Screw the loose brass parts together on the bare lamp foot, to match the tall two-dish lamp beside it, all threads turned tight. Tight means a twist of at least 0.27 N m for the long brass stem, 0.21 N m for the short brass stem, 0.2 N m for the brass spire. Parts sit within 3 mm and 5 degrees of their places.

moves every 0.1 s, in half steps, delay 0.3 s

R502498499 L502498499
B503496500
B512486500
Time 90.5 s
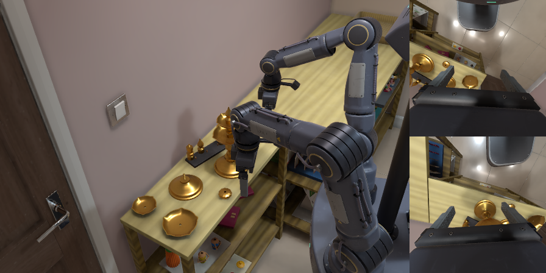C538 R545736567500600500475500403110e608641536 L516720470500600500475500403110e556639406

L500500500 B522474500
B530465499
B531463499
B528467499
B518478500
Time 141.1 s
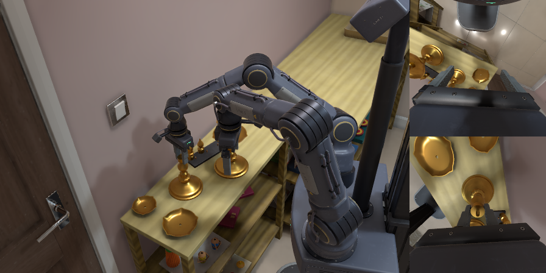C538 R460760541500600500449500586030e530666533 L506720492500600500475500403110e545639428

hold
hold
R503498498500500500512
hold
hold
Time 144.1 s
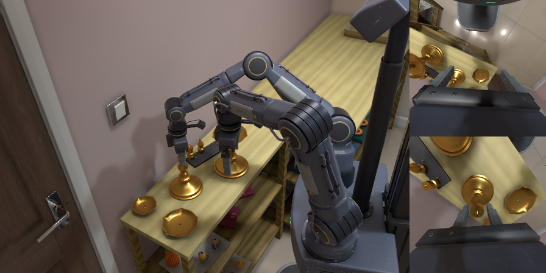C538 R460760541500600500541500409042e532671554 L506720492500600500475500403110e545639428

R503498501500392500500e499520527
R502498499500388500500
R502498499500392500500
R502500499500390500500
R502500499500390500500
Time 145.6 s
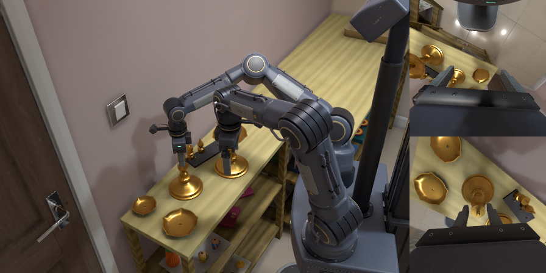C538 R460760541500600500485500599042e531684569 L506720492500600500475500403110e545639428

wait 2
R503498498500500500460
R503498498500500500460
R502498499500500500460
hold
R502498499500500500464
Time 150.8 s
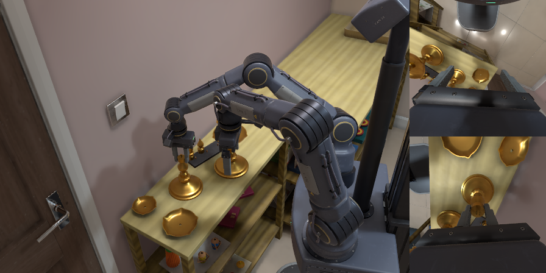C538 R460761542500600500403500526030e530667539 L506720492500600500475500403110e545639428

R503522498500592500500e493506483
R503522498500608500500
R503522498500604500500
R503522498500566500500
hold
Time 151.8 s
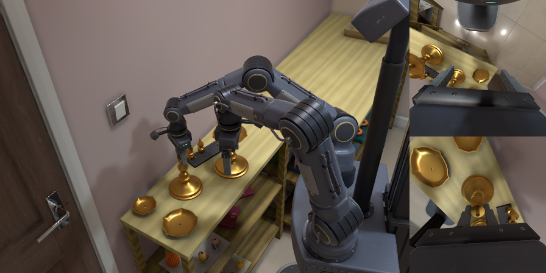C538 R460761541500600500453500589030e530667533 L506719492500600500475500403110e545639428

R503522498500520500500
hold
hold
R503510498499506498512
R503502498
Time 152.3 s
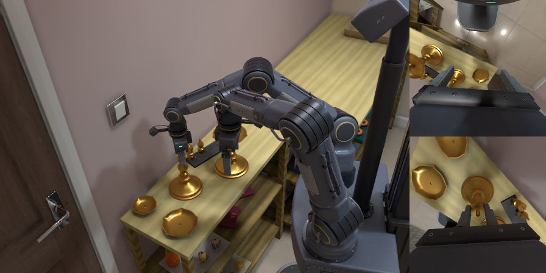C538 R460761541500600500480500598030e530667530 L506719492500600500475500403110e545639428

R503500498
R504496499 L505498497
R504484499 L509498489
R502472499 L515500476
R502454499500496500500 L525500455
R502444499498490501500 L537500432
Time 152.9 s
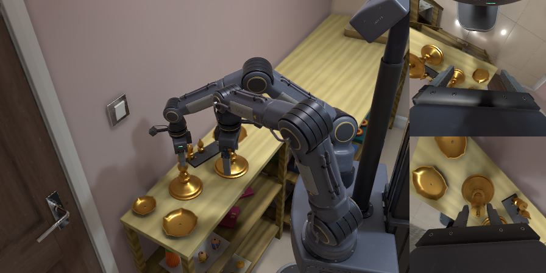C538 R460760541501600500482500598042e530667530 L506719492500600500475500403110e545639428

R504452495496478501500 L545498415
R503468491494468499500 L549498408
R503482486495464496500 L548500406
R502486482495462496500 L550500405
R503492479493462497500 L551500404
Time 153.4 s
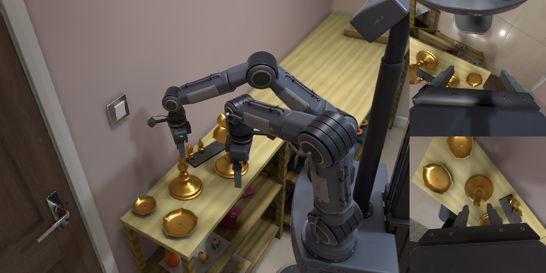C538 R461749540500600498471502596042e533663531 L514719476500600500475500403110e554638415

R503494476494464499500 L549498408
R505500475495462496500 L547498411
R505502475495462496500 L541500425
R505504478495462496500 L531500446
R505504478495464496500 L520498468
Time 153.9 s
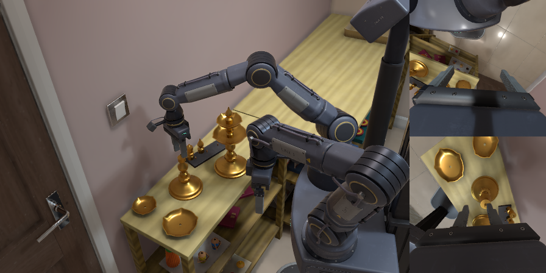C538 R461746535505600494441508580042e533663533 L527719451500600501475500403110e573644392

R505506478497464495500 L510498486
R505508478497462495500
R505508478496462493500
R506508479497464495500
R506512479497464495500
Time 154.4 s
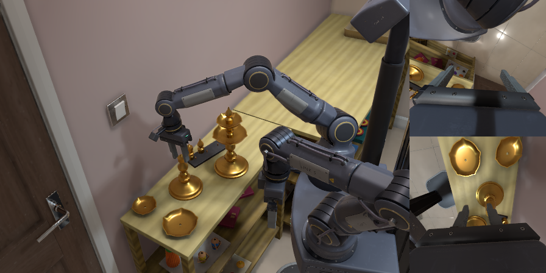C538 R462748528512599493415514551042e530667532 L532719440500600500475500403110e585651383

R507510478498462494500
R506512479498462494500
R506512479498464494500
R506514479498464494500
R507514481499464496500
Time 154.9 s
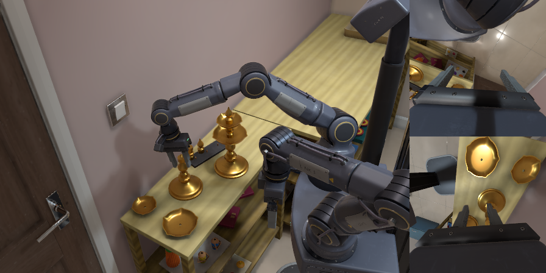C538 R463751522520598496404520519042e526672530 L532719440500600500475500403110e584651383

R507516481501462494500
R507516481500462493500
R504516481500462493500
R505518482501462494500
R507520481501464494500
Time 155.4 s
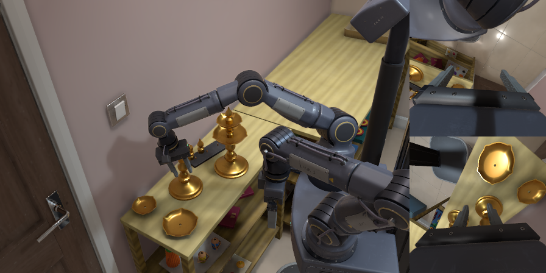C538 R464755517525597503404525489042e524675527 L532719440500600500475500403110e584651383

R505518482504464495500
R504520481504462495500
R504520481504462495500
R504522481504462495500
R505520478502464496500
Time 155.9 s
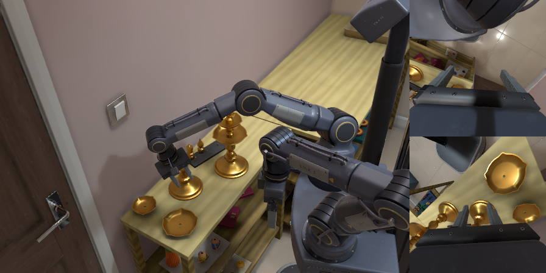C538 R464761511528595515417532455042e521681519 L532719440500600500475500403110e584651383

R503522476502464496500
R502520474504462495500
R501522473505464497500
R499522469505462497500
R500522467505462497500
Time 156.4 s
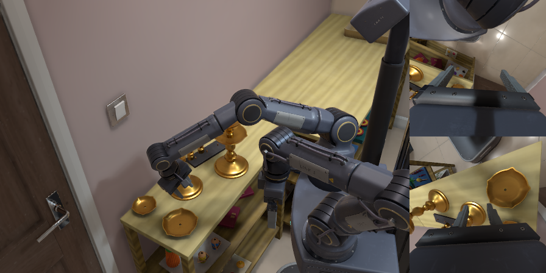C538 R465766506525593526436536432042e520684514 L532719440500600500475500403110e584651383

R498520465505462497500
R499520462506464498500
R497522459506462498500
R496522455506464498500
R496524450506462498500
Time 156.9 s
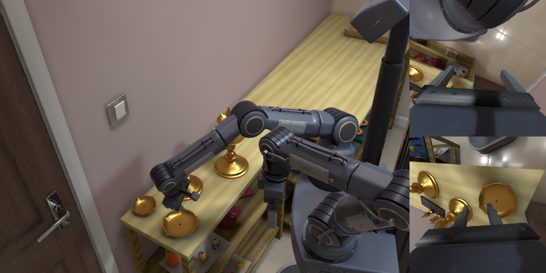C538 R464773496516591540467543416042e521690503 L532719440500600500475500403110e584651383

R494526447506462501500
R492526445506464501500
R494528447506466501500
R494528454504470499500
R496524469503478501500
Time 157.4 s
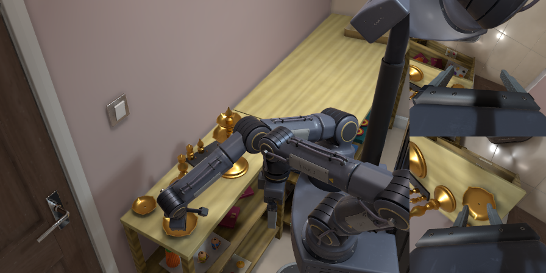C538 R462780482501588548498548412042e523698491 L532719440500600500475500403110e584651383

R498518487501486502500
R501508497
R501502502500498500500
hold
hold
